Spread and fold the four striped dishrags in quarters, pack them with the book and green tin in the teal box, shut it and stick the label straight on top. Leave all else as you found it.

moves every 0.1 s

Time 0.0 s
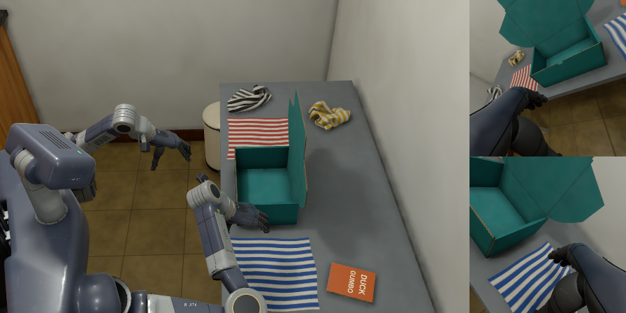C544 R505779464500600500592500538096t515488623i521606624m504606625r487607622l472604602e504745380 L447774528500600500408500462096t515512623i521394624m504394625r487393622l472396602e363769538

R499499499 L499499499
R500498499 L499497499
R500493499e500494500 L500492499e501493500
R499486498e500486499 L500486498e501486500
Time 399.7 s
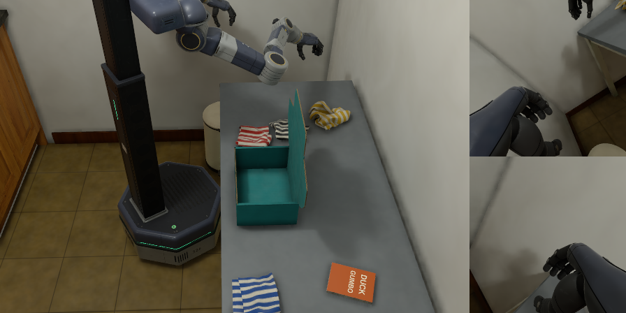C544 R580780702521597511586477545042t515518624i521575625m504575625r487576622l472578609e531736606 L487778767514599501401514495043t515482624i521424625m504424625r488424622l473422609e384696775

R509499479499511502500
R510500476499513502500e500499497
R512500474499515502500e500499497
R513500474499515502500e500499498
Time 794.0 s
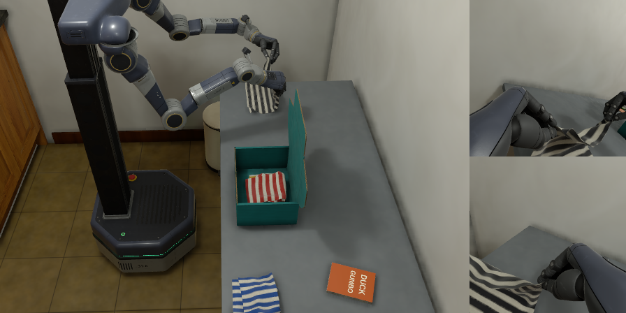C544 R539781641510589544598483513000t512547624i523549625m503552627r488549620l473549610e441773589 L537783698504540408402520505000t514461625i521449626m504451625r487453622l472451609e436762728

R495506499 L495506499
R496504499 L496505499
R497502499
hold
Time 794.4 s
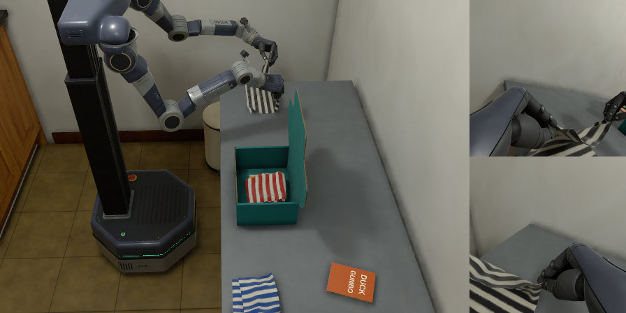C544 R537783641510589544598483513000t512547624i523549625m503552627r488549620l473549610e439774589 L536786698504540408402520504000t514461625i521449626m504451625r487453622l472451609e435762728

hold
hold
hold
R498500499 L498499499501500499500
R497500500500499499500 L497499499501501498500
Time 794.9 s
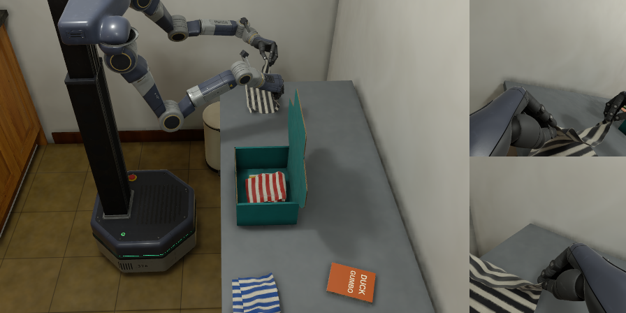C544 R537784641510589544598482513000t512547624i523549625m503552627r488549620l473549610e439774589 L536786698504541409402521505000t514461625i521449626m504451625r487453622l472451609e435762728

R496500500499499498500 L496499499501501497500
R495500500499500498500 L496499499502501496500
R494501500499500498500 L494500500503502496500
R493501500499499497500 L493500500504502495500
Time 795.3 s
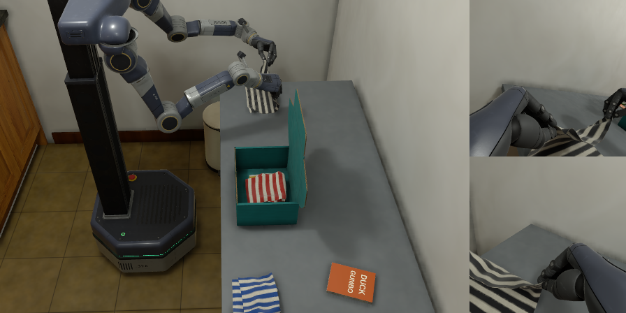C544 R535784642513590542597479514000t512547624i523549625m503552627r488549620l473549610e437775588 L534786698505543410404527508000t514461625i521449626m504451625r487453622l472451609e434763727

R492501501499498496500 L493500500504502494500
R491501501499499496500 L493500500504502493500
R491501501498499496500 L492500500505503492500
R491502501498498496500 L491500499505503492500
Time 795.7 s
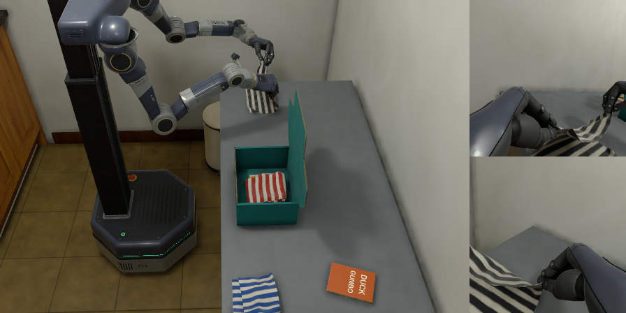C544 R532785642518590540595474517000t512547624i523549625m503552627r488549620l473549610e433777588 L531787699507549413408537514000t513461625i521449626m504451625r487453622l472451609e432764727

R490502501498498496500 L491501500505503492500
R490503500498499496500 L491501500505503492500
R490503501498499495500 L491501500505503492500
R490502501498499495500 L491501500505503492500
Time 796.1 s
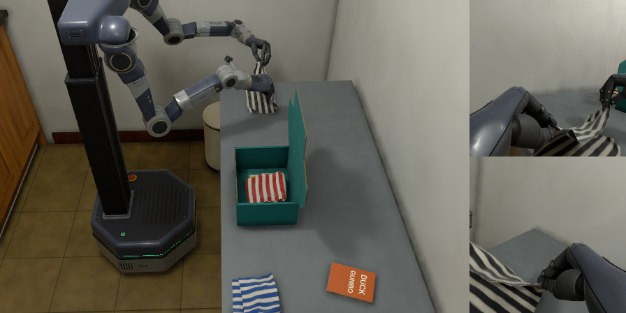C544 R528786643523590537593468520000t512547624i523549625m503552627r488549620l473549610e427778587 L528788699509554417414547521000t513461625i521449626m504451625r487453622l472451609e430766727

R490503501498499496500 L491501500505503492500
R491503501498498496500 L491501500505503492500
R490503501498498496500 L491502499505503492500
R490503500499499495500 L491502500505503492500
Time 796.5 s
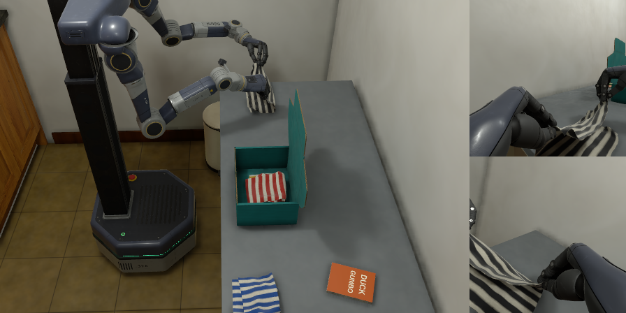C544 R524788644528589535590463523000t512547624i523549625m503552627r488549620l473549610e422780586 L525789700513559421421555528000t513461625i521449626m504451625r487453622l472451609e427767726

R490503501498499495500 L491501500505503492500
R490503501498498496500 L490501500505503492500e495500503
R490503501498498496500 L491502500505503492500e495500503
R490504501498499495500 L491502501505503492500
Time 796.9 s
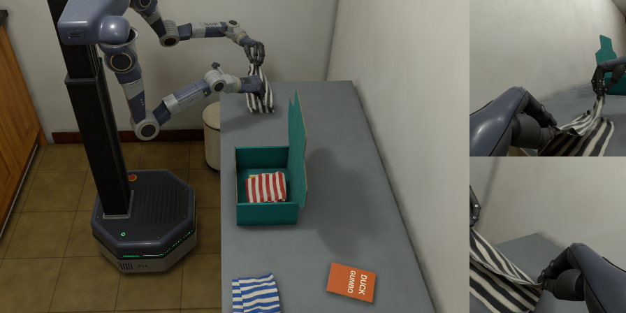C544 R521789644533588533587458526000t512548624i523549625m503552627r488549620l473549610e416781585 L521791701517563425430562536000t513461625i521449626m504451625r487453622l472451609e424768726

R490504502498499495500 L490502500505503493500
R490503502498498496500 L490502500505503492500
R490503501498498496500 L490503501505503492500
R490504500498499495500 L490504501505503492500
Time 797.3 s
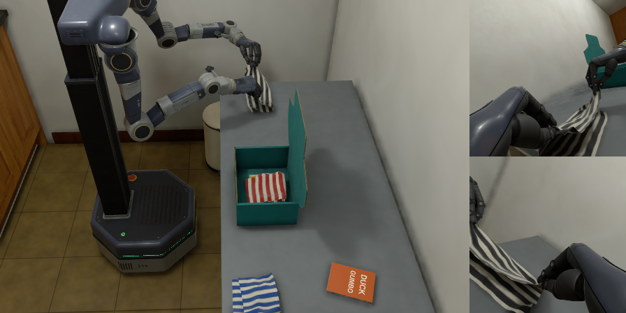C544 R517791645539587531583453530000t512548624i523549625m503552627r488549620l473549610e411781584 L517792701522567429440567544000t513461625i521449626m504451625r487453622l472451609e422769725

R490505500498499495500 L491504500505503492500
R490505501498499496500 L491503499505503492500
R490505500498499496500 L490504499505503492500
R490506499498498496500 L490505499505503493500
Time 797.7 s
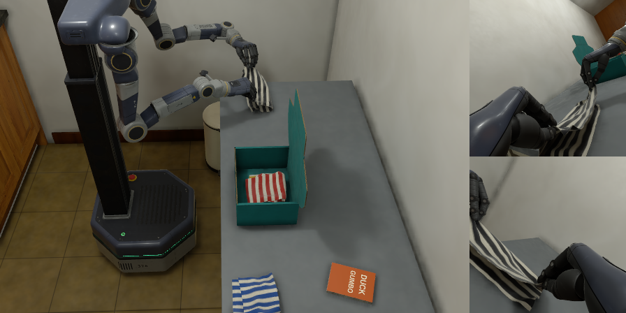C544 R513794646544585529579448533000t512548624i523549625m503552627r488549620l473549610e405781583 L513795702527569433450570551000t513461625i521449626m504451625r487453622l472451609e419771724

R490507499498498496500 L491505499505503493500
R491508499498499496500 L492506498505503493500
R491508500499499496500 L492506498504502493500
R492507500499499497500 L493506499504502494500
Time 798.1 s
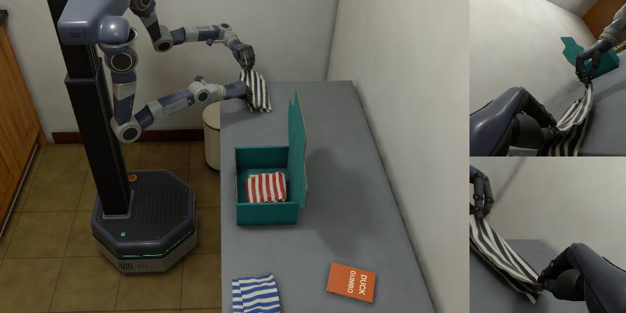C544 R509797646548583527575445536000t512548624i523549625m503552627r488549620l473549610e400781581 L510798702532570436460571558000t513461625i521449626m504451625r487453622l472451609e417772723

R493507499499499497500 L494505499503502496500
R495506499499499497500 L495505499502502497500
R496505499 L496504499502501497500
R497503499 L497502499502501497500
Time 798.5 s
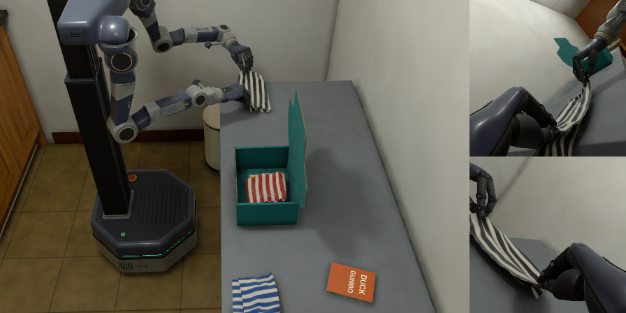C544 R507800646550582527573443537000t512548624i523549625m503552627r488549620l473549610e397780581 L509800702534571438465571561000t513461625i521449626m504451625r487453622l472451609e416773722

R498501499500500499500
hold
L499499499
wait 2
R501499500 L500499499
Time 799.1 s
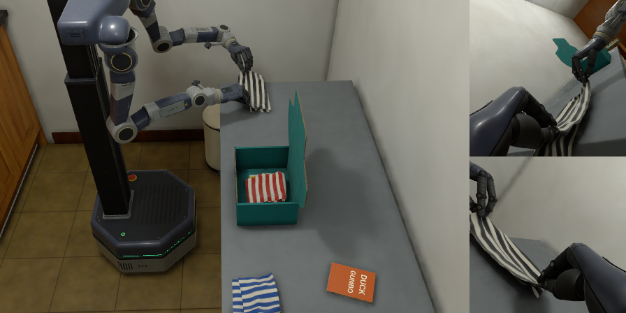C544 R507800646551582527573442537000t512548624i523549625m503552627r488549620l473549610e396780581 L509800702535571438466571562000t513461625i521449626m504451625r487453622l472451609e416773722

R503499500 L502499499
R505499500 L505499500500499500500
R507498499499500500500 L507499500
R508499499 L508499500
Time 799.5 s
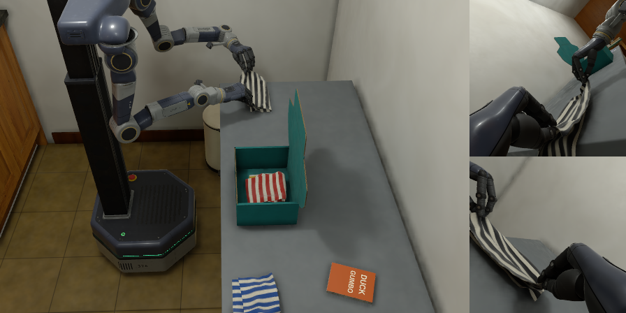C544 R510800646551582526573443538000t512548624i523549625m503552627r488549620l473549610e399781581 L511800702535571438465571561000t513461625i521449626m504451625r487453622l472451609e418772722

R508499500 L508499500
R508499500 L507499500
R508500499 L507500499
R508501499 L508502499
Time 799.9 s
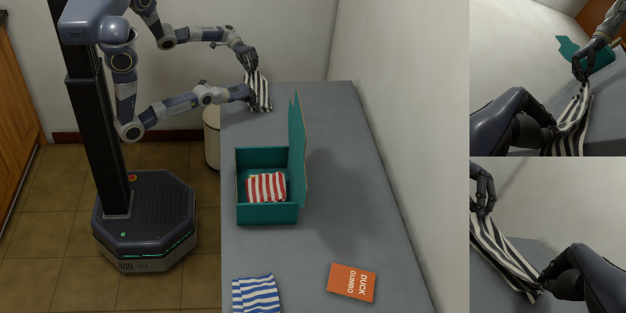C544 R514800646551582526573443538000t512548624i523549625m503552627r488549620l473549610e403781582 L515800702535571438465571562000t513461625i521449626m504451625r487453622l472451609e422770724

R508503499 L508504499
R506506499 L505506500
R502507499 L502507500
R499507499 L500507499
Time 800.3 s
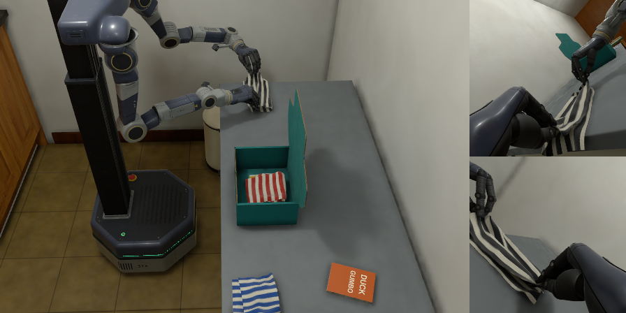C544 R517803646551582526573443538000t512548624i523549625m503552627r488549620l473549610e405781583 L517803702535571438465571561000t513461625i521449626m504451625r487453622l472451609e425769724

R498507499 L498507499
R497508500 L497508499
R496508500 L496508499
R496506499 L496506499
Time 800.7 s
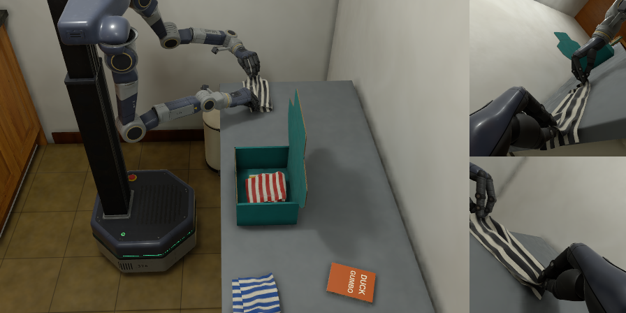C544 R516806646551582526573443538000t512548624i523549625m503552627r488549620l473549610e404781582 L516807702535571438465571561000t513461625i521449626m504451625r487453622l472451609e426769724

R497503499 L497503499
R498501499 L498501499
hold
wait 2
R499500499 L497499500
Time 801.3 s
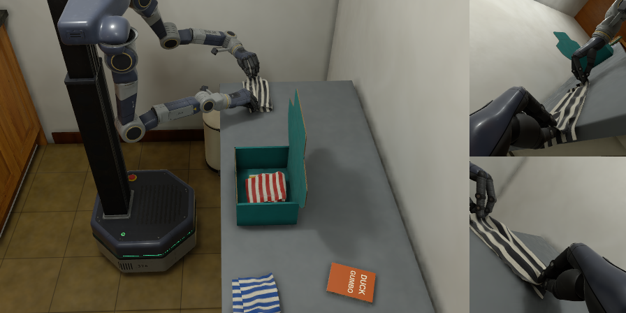C544 R515807646551582526573443538000t512548624i523549625m503552627r488549620l473549610e403781582 L516808702535571438465571561000t513461625i521449626m504451625r487453622l472451609e425769724

L495499500e496500503
R499501498 L493499500
R498501498 L493499500
R498501498 L493500500500501501500
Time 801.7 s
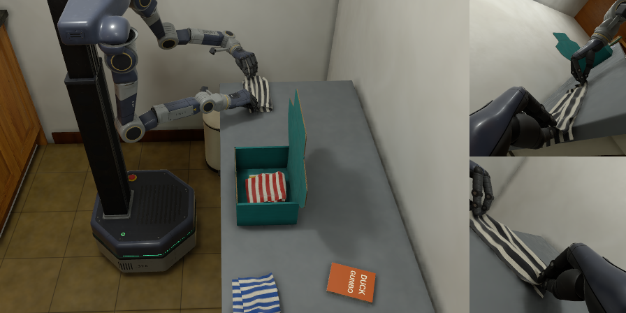C544 R515807645551582526573443538000t512548624i523549625m503552627r488549620l473549610e403781582 L514808702535571439465571561000t513461625i521449626m504451625r487453622l472451609e423770724

R499500498t505514494m501493496 L494500499
Rt504508496i498494497m501496497r500503501l499503500 L497498499t504485495i500508497m500502499r500497500l500497500
R500499500t504500499i498499499m501499498r500504501l499505500 Lt503493497i500502498m500498499r500494500l500496500
R501498500t503485501i499511500m501507498r500509501l499513500 L500497498t502507499i500489500m500488500r500486500l500485500
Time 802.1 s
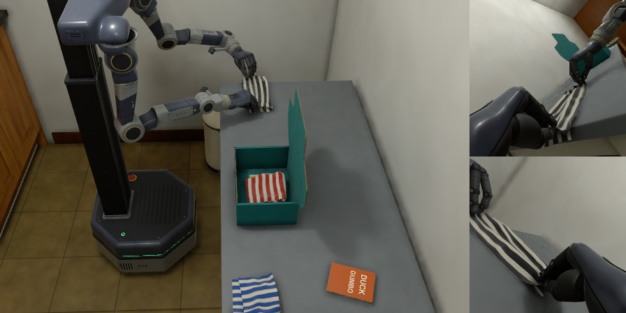C544 R515808645551582526573443538000t512547623i522549625m503553626r488552621l472552609e403781582 L513808702534571438465571562000t513462625i522450626m504450626r487451622l473449609e422770724

R502497501t504491502i499506501m501501499r500504501l500505500 L501497497t502498499i499495500m500496500r500495500l500495500
R502497501t505481502i499515500m500509500r500509500l501509500 L501497497t502507500i500489498m500490500r500492500l500491500
R502497501t502493500i499506500m500504500r500504500l501504500 L500497497t501503500i500495499m500496500r500496500l500496500
R502497501t500489500i499511500m500511500r500511500l500508500 L500496497t500512500i500488500m500489500r500491499l500490500
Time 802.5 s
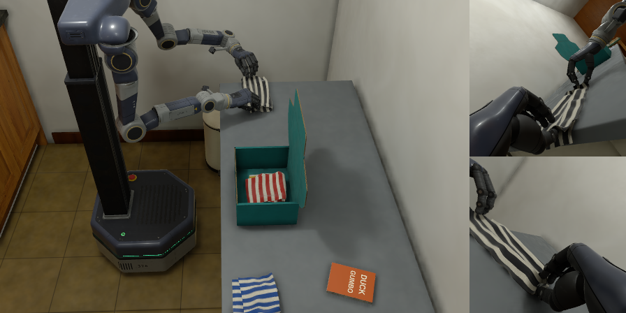C544 R516807646551582526573443538015t516531624i521562625m504561625r487560621l473562610e404781582 L513807701534571438465571562012t515466624i521440624m504439625r487440622l472438610e422770724

Rt499498500i500503500m500503500r500504500l500504500 L500496497t500504500i500496501m500497500r500495500l500495500
R500498500t499494500i500507500m500508500r500508500l500508500 Lt500508500i500493501m500493500r500491500l500492500
L499499498i500496500
R500499500t500496500m500504500
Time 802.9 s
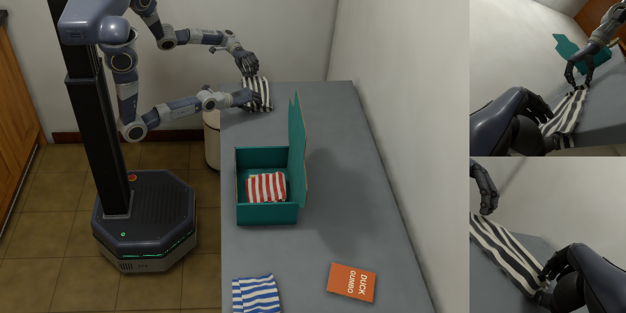C544 R517806646551582526573443538028t515525624i521569625m504569625r487569622l472571610e405781583 L513806701534571438465571562028t515475624i521432626m504432625r487431622l472429610e422770723

Ri500501500
hold
R499499499t500499500i500501500m500501500r500501500l500502500 L499499500t500501500i500499500m500499500r500499500l500498500
R496499497t500499500 L498499503
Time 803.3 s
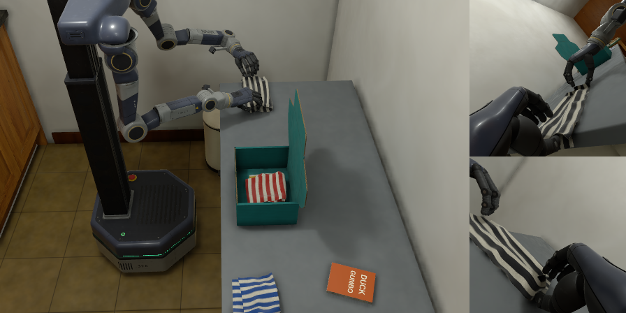C544 R517806646551582526573443538032t515524624i521571625m504570625r487571622l472573610e405781583 L513806701534571438465571562032t515476624i521430625m504430625r487429622l472427610e422770723

R492498495 L496499506i500499500m500499500
R490498494 L494499508
R490497494 L493499509
R489496494 L493499509
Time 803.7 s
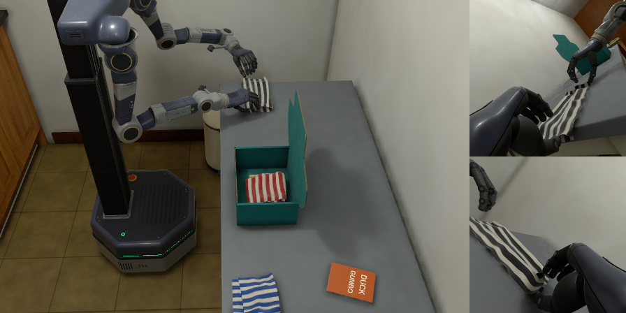C544 R513805644551582526573443538033t515523624i521571625m504571625r487571622l472574610e401781582 L511806705534571438465571562033t515477624i521429625m504429625r487428622l472426610e421770724

R488495493 L493499510
R488494493 L493499510
R490492495 L493499508
R494495497 L496499504
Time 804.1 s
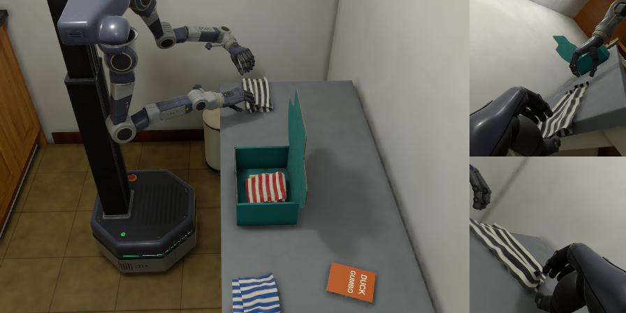C544 R508802642551582526573443538033t515523624i521571625m504571625r487571622l472574610e396780581 L508806709534571438465571562033t515477624i521429625m504429625r487428622l472426610e420770726

R497498498 L499499501
R499500499
hold
hold
hold
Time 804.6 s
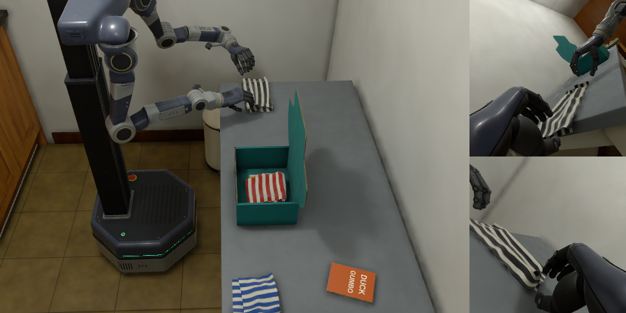C544 R508802642551582526573443538033t515523624i521571625m504571625r487571622l472574610e395780581 L509806709534571438465571562033t515477624i521429625m504429625r487428622l472426610e420770726

L500500499500500499500t500501500i500499500m500499500r500499500
L502501499499500499500t500503500i500497500m500497500r500497500l500498500
L503502499498500499500
L504503498498500498500t500504500i500496500m500496500r500497500l500496500
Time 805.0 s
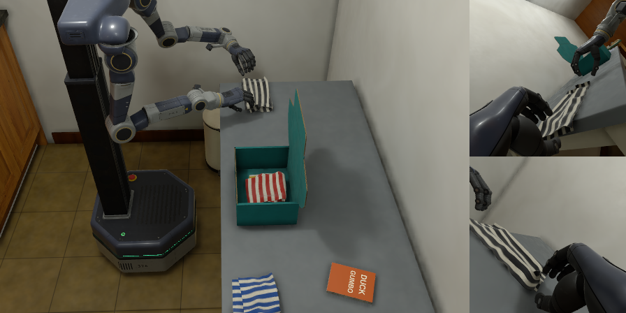C544 R508802642551582526573443538033t515523624i521571625m504571625r487571622l472574610e395780581 L510807709535569437466572560038t515479624i521426625m504427626r487426622l472425610e422769726

L506505497498499498500t500504500r500497500
L507505497497499498500t500504500i500497500m500497500r500497500l500496499
L507505497497500498500t500504500i500497500m500496500r500496500l500496499
L507505496498500498500t500504500i500497500
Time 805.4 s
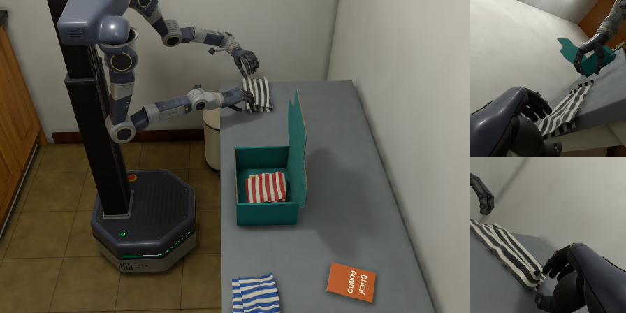C544 R508802642551582526573443538033t515523624i521571625m504571625r487571622l472574610e395780581 L513809708537565434468576557047t515484624i521422625m504422626r487422622l472420609e427767726

L506505495498500498500t500504500i500496500m500496500r500496500l501496500
L506504495498500498500t500503500r500497500
L506503495498500499500t500505500i500495500m500495500r500495500
L506502494499500499500t500503500i500497500m500497500r500497500l500497500
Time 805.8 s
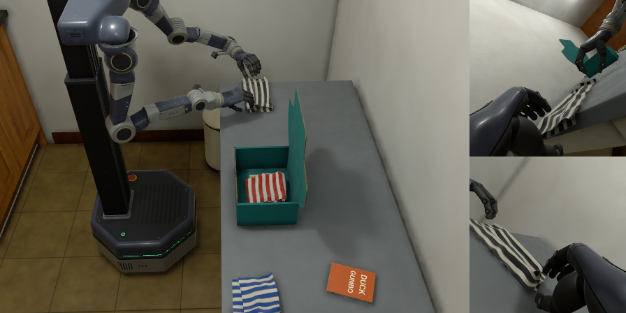C544 R508802642551582526573443538033t515523624i521571625m504571625r487571622l472574610e395780581 L517811706539562432470578554057t515489624i521418625m504417626r487417622l473416609e434764725

L505502494t500504500i500496500m500496500r500496500l500496500
L504502494
L504502493500500500500
L504501492
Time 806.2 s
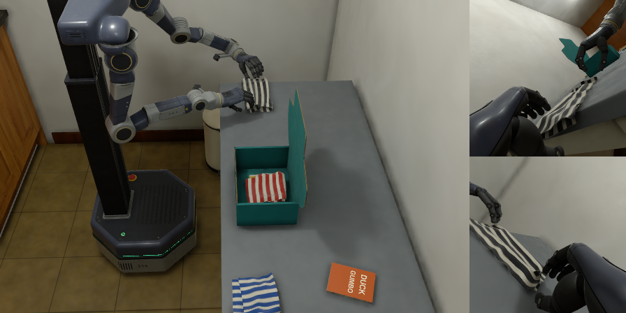C544 R508802642551582526573443538033t515523624i521571625m504571625r487571622l472574610e395780581 L519813703539562431470579554062t514491624i521415625m504415626r487414622l473412609e438763724

L504501491
L504501491
L504500491
L503500491
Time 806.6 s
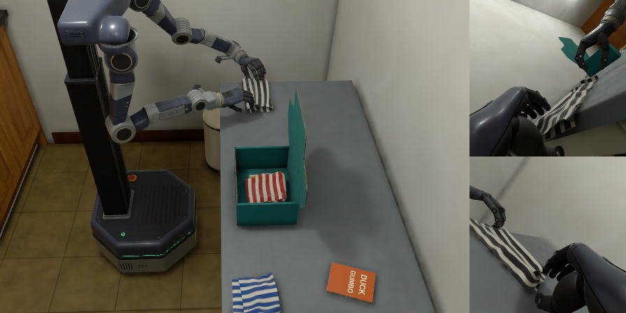C544 R508802642551582526573443538033t515523624i521571625m504571625r487571622l472574610e395780581 L521813700539562432470579554062t514492624i521415625m504415626r487414622l473412609e439763722

L502500491
L501500492
L500499494
L500499495
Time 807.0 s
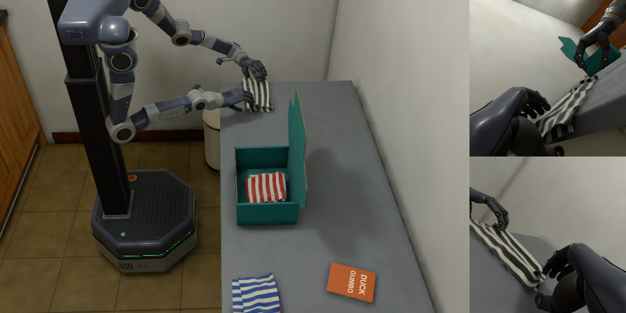C544 R508802642551582526573443538033t515523624i521571625m504571625r487571622l472574610e395780581 L522814697539562432470579554062t514492624i521415625m504415626r487414622l473412609e439764721

hold
hold
hold
L499497500t501496500i500502500m500501500r500503500l500502500
L499495501t501491500i500504500m500502500r500505500l500505500
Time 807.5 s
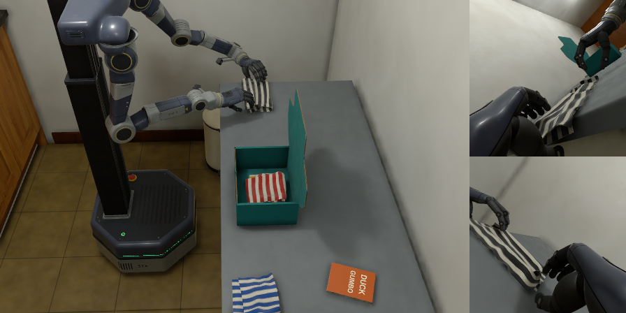C544 R508802642551582526573443538033t515523624i521571625m504571625r487571622l472574610e395780581 L522813697539562432470579554060t515490624i521416625m504415626r487416622l473414609e439764721

L499494501t500498500i500501500m500501500
L499494501t500494500i500503500m500503500r500505500l500505500
L498494501t500498500i500503500m500504500
L498495501t500496500i500505500m500505500r500505500l500505500
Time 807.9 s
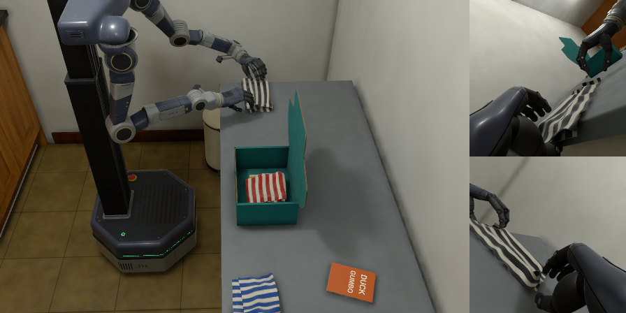C544 R508802642551582526573443538033t515523624i521571625m504571625r487571622l472574610e395780581 L522811698539562432470579554050t515484624i521420625m504419626r487421622l473420609e437765721

L498496500t500497500i500505500m500505500r500504500
L498496500t500496500i500505500m500506500r500505500l500505500
L498496500i500505500m500506500r500504500l500504500
L498496501t500497500i500505500m500506500r500505500l500505500
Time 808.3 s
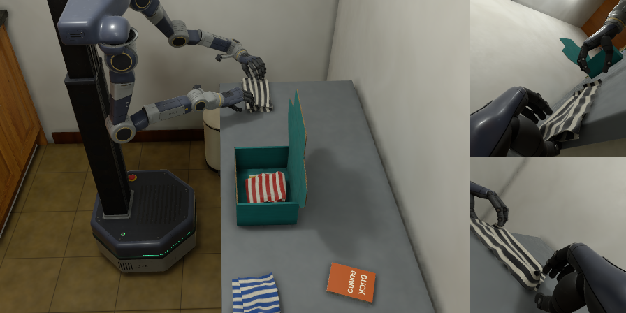C544 R508802642551582526573443538033t515523624i521571625m504571625r487571622l472574610e395780581 L522810698539562432470579554039t515480624i521426625m504426626r487427622l473425609e435766722

L498496501t500497500i500505500m500506500r500504500l500504500e499498504
L498496500t500496500i500505500m500506500r500505500l500505500e499498504
L498497499t500496500i500505500m500505500r500504500l500504500e499500502
Lt500496500i500505500m500506500r500505500l500505500e499501500
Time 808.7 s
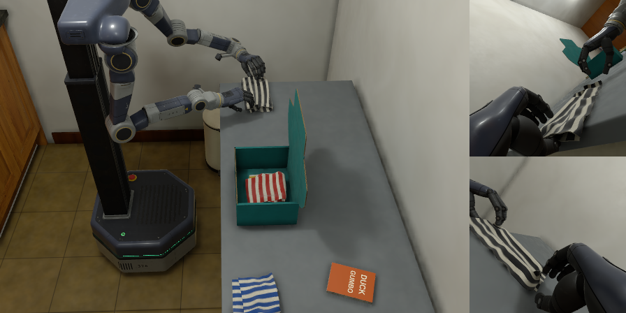C544 R508803642551582526573443538033t515523624i521571625m504571625r487571622l472574610e395780581 L521809698539562432470579554029t515476624i521432625m504433626r487433622l473431609e434765723

L498498499t500496500i500505500r500504500l500504500
Lt500496500i500504500
Lt500496500
Lt500498500m500502500r500505500l500505500
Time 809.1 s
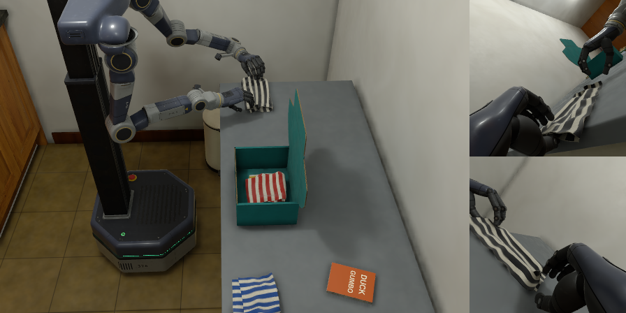C544 R508802642551582526573443538033t515523624i521571625m504571625r487571622l472574610e395780581 L521808698539562432470579554020t515472624i521437625m504437626r487436622l472435609e433766723

Lt500494498i500504499m500504499r500507500l500507500
L498499499t501488496i500507498m500505498r500507500
Lt501484495i500509497m500505498l500503500
Lt501493498i500503499m500502499
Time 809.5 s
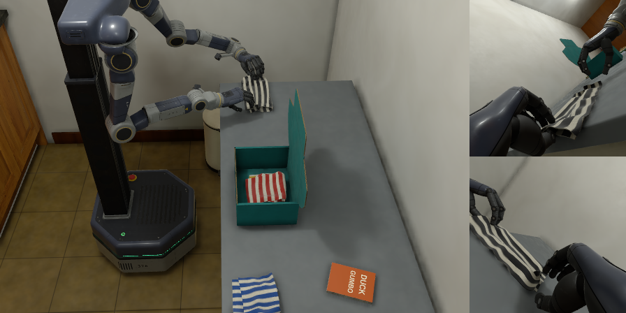C544 R508802642551582526573443538033t515523624i521571625m504571625r487571622l472574610e395780581 L521808699539562432470579554002t516460621i521445623m504442624r487444622l472441609e433766723

Lt500500501i500499501m500500501l500501500
L499499499t500502502i500499501m500500501r500501500l500501500
Lt500502501l500502500
L498500500t500499500i500502500m500502500r500502500l500503500
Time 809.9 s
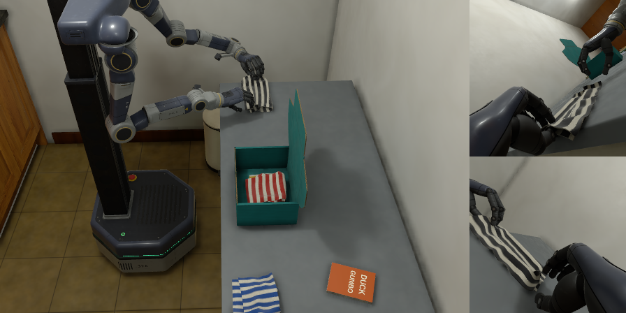C544 R508802642551582526573443538033t515523624i521571625m504571625r487571622l472574610e395780581 L521808698539562432470579554005t515462622i521443624m504442625r487445622l472443609e433766723

L498501500m500502500r500503500
L498501501
L498500501t500499500i500501500m500502500l500501500
L498501501t500499500i500501500l500501500
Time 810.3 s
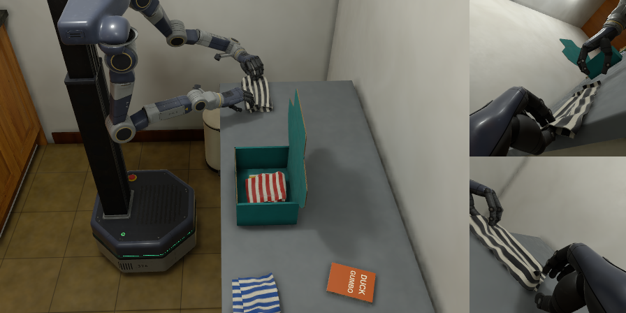C544 R508802642551582526573443538033t515523624i521571625m504571625r487571622l472574610e395780581 L520809699539562432470579554002t515461622i521445624m504444625r487447622l472445609e433766723

Lt500498500r500501500
Li500502500m500502500l500501500
Lr500501500
Lt500498499i500503499m500502499r500502500l500502500
Lt500497499m500502499
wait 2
L499498500
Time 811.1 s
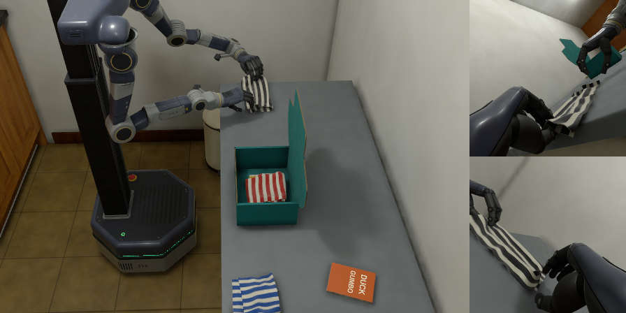C544 R508802642551582526573443538033t515523624i521571625m504571625r487571622l472574610e395780581 L520809699539562432470579554000t516461623i521445625m504445625r487450622l472448609e434766723

L499496500
L499494500
L499494499
L499496499
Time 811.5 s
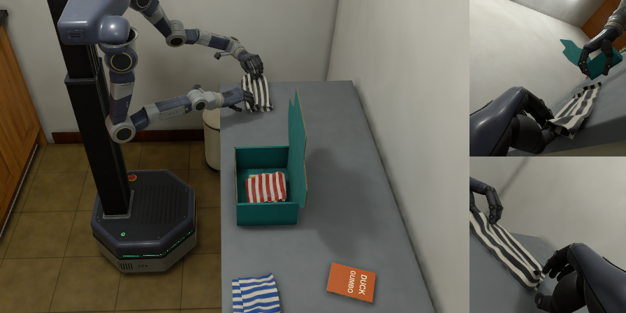C544 R508802642551582526573443538033t515523624i521571625m504571625r487571622l472574610e395780581 L520808700539562432470579554000t515461623i521445625m504446625r487450622l472448609e433766723

L499497499
L499497499
hold
L499498500
hold
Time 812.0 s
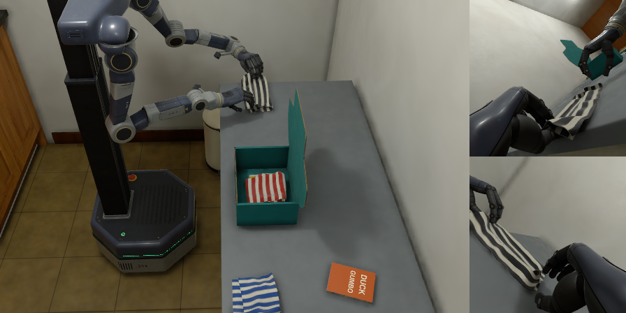C544 R508802642551582526573443538033t515523624i521571625m504571625r487571622l472574610e395780581 L520807700539562432470579554000t515461623i521445625m504446625r487450622l472448609e432766723

hold
L499499499
R499499499t500499500m500501500r500501500
R498497498 L499496499
R497494497500499501500t500498500i500501500m500501500r500502500l500501500 L498492499500501501500
R496492496500498501500m500501500r500501500 L498488499
